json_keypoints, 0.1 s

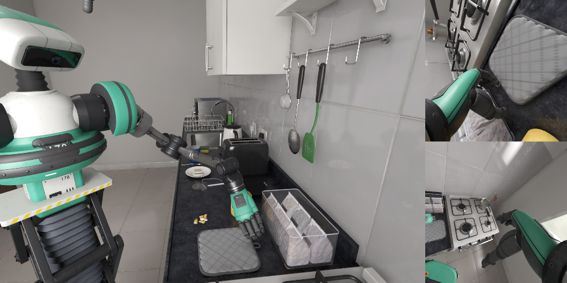R 362 44 675, 0 0 -100, 100 0 0, 96, tips 15 -12 123, 21 106 124, 4 106 125, -13 107 122, -28 104 102. L 452 402 52, 12 46 -88, -68 68 26, 62, tips 15 -9 124, 21 -85 125, 4 -86 125, -12 -87 122, -27 -88 109. Camera 747 -151 550, -60 74 -29, 78 63 -1
{"right": {"points": [361.9, 44.0, 794.6, 304.2, 44.1, 674.4, 420.2, 44.3, 674.8], "thumb": [14.9, -12.0, 123.1], "index": [21.1, 105.6, 124.2], "middle": [3.9, 106.3, 125.3], "ring": [-12.6, 106.7, 121.6], "little": [-28.2, 104.3, 102.2]}, "left": {"points": [437.2, 346.7, 157.9, 424.2, 429.7, 62.9, 480.0, 373.9, 41.7], "thumb": [14.8, -8.6, 124.4], "index": [20.6, -84.9, 125.0], "middle": [4.0, -85.7, 125.3], "ring": [-12.1, -86.7, 121.5], "little": [-27.1, -88.1, 109.5]}}

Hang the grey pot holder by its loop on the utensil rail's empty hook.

{"right": {"points": [361.6, 43.8, 794.7, 303.9, 44.0, 674.5, 419.9, 44.2, 674.8]}, "left": {"points": [452.0, 353.9, 150.1, 439.3, 437.7, 55.7, 495.4, 381.9, 34.3], "thumb": [14.9, -8.3, 124.4], "index": [20.6, -85.1, 124.9], "middle": [4.0, -85.9, 125.2], "ring": [-12.1, -86.6, 121.5], "little": [-27.0, -87.9, 109.5]}}
